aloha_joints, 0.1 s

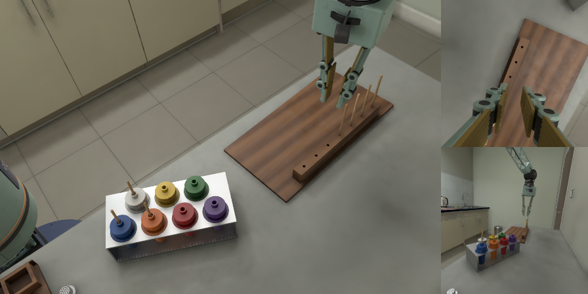R joints 40 50 74 0 57 -50, 745 -599 1020, -2 1 -100, -17 98 1, 24. Torso joints 173. Base. Camera 174 -884 1633, 39 48 -79, 70 -71 -9
[0.695, 0.871, 1.295, -0.006, 0.999, -0.867, 0.14, 0.173, 0.000, 0.000, 0.000]

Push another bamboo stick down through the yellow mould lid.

[0.683, 0.923, 1.211, 0.000, 1.007, -0.858, 0.14, 0.173, 0.000, 0.000, 0.000]
